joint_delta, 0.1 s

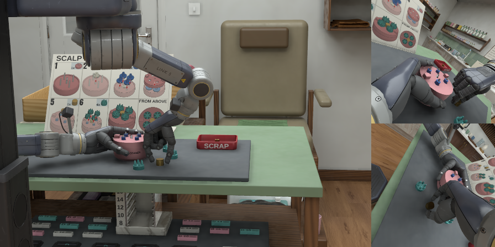R joints -17 89 118 83 -70 -92 -146, 468 -241 32, 0 0 -100, 26 97 0, 17, tips 15 25 124, 15 69 125, 6 44 74, -10 40 66, -22 39 59. L joints 5 27 -44 59 117 -28 -30, 536 -153 53, -11 -96 -25, -97 16 -19, 96, tips 15 11 123, 24 -106 124, 4 -102 125, -13 -99 122, -27 -95 107. Torso joints 617. Base. Camera -1136 -505 485, 97 12 -22, 12 -99 -1

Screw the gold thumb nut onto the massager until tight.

R500500500500500500500499t500502500i500497500m500500500r500500500l500500500 L499501496496498501508489t500484503i496511503m500509500r501504501l499497498 B500500500
